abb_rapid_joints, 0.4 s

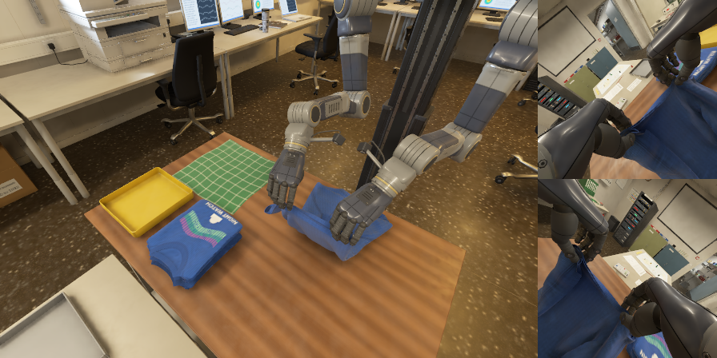R joints -55 19 56 92 4 -56 -26, 550 -85 994, 20 7 -98, 92 32 21, 0, tips 16 42 122, 21 58 125, 4 56 124, -12 53 121, -27 55 109. L joints -19 13 6 91 5 -55 -8, 548 64 997, 19 -7 -98, -92 32 -21, 1, tips 16 -42 122, 21 -58 125, 4 -58 124, -12 -53 122, -28 -56 109. Torso joints 763. Base. Camera 952 164 1514, -58 -46 -68, -63 78 1
T_ROB_R: MoveAbsJ [-55.3,18.7,56.3,91.5,4.2,-56.2,-26.1], vmax, fine, tool0;
T_ROB_R: g_MoveTo 0.3;
T_ROB_R: Set_thumb [15.8,41.9,122.5];
T_ROB_R: Set_index [21.1,58.5,125.3];
T_ROB_R: Set_middle [3.8,55.9,124.3];
T_ROB_R: Set_ring [-12.1,52.6,121.1];
T_ROB_R: Set_little [-27.3,55.0,109.5];
T_ROB_L: MoveAbsJ [-19.4,12.9,6.4,91.3,4.5,-55.4,-7.7], vmax, fine, tool0;
T_ROB_L: g_MoveTo 1.1;
T_ROB_L: Set_thumb [16.2,-41.7,122.3];
T_ROB_L: Set_index [20.9,-57.8,125.4];
T_ROB_L: Set_middle [4.5,-57.7,124.3];
T_ROB_L: Set_ring [-12.3,-53.4,121.7];
T_ROB_L: Set_little [-28.0,-55.5,109.3];
Set_torso [762.6];
Set_base [0.0,0.0,0.0];

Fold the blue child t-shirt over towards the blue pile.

T_ROB_R: MoveAbsJ [-56.0,17.9,56.4,92.5,4.4,-56.3,-25.5], vmax, fine, tool0;
T_ROB_R: g_MoveTo 0.0;
T_ROB_R: Set_thumb [16.0,50.0,119.4];
T_ROB_R: Set_index [20.5,50.7,122.5];
T_ROB_R: Set_middle [4.1,54.7,123.8];
T_ROB_R: Set_little [-27.1,55.4,109.5];
T_ROB_L: MoveAbsJ [-19.6,12.3,6.4,92.3,4.3,-55.5,-7.5], vmax, fine, tool0;
T_ROB_L: g_MoveTo 0.0;
T_ROB_L: Set_thumb [16.1,-49.0,120.0];
T_ROB_L: Set_index [20.4,-50.5,123.0];
T_ROB_L: Set_middle [3.7,-56.1,123.4];
T_ROB_L: Set_ring [-12.3,-53.5,121.6];
Set_base [27.2,0.0,-0.1];
